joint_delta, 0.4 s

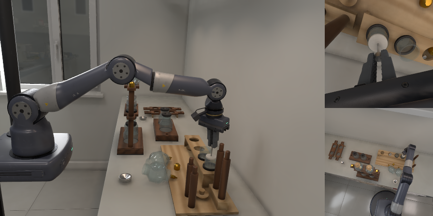R joints 5 70 24 5 80 -43, 747 -37 1001, 10 7 -99, -61 79 0, 11. Torso joints 574. Base. Camera 430 -908 1399, 12 95 -28, 99 -11 5

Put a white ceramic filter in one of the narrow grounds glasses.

R500518520501462497489 B500500500
